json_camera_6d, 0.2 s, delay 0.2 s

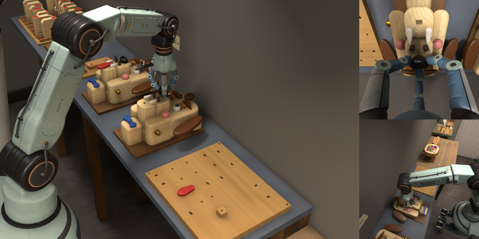R -55 -107 1480, -1 80 60, -5 -60 80, 26, tips 0 -25 146, 21 13 146, -12 6 146. Base. Camera 957, 2 -80 -59
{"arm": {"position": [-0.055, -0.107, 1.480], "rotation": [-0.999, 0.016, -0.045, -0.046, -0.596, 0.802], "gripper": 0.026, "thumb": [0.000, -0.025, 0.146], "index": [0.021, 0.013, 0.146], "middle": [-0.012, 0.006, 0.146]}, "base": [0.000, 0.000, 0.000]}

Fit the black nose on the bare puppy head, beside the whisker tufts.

{"arm": {"position": [-0.054, -0.099, 1.484], "rotation": [-0.999, 0.023, -0.040, -0.046, -0.593, 0.804], "gripper": 0.011, "thumb": [0.000, -0.015, 0.143], "index": [0.010, 0.006, 0.141], "middle": [-0.001, 0.000, 0.139]}, "base": [0.000, 0.000, 0.000]}
